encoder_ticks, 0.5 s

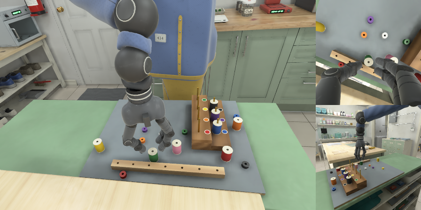R joints 122 8 -117 94 -64 31 52, 758 102 87, -2 2 -100, -56 83 3, 33, tips 0 -28 177, 15 27 178, -15 27 178. Torso joints 483. Camera 1079 272 509, -73 -30 -61, -32 94 -9
3436,2134,712,3112,1320,2403,2638,33,0,-28,177,15,27,178,-15,27,178,483

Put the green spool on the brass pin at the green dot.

3427,2135,711,3116,1325,2390,2638,33,0,-29,176,15,28,178,-15,27,179,482
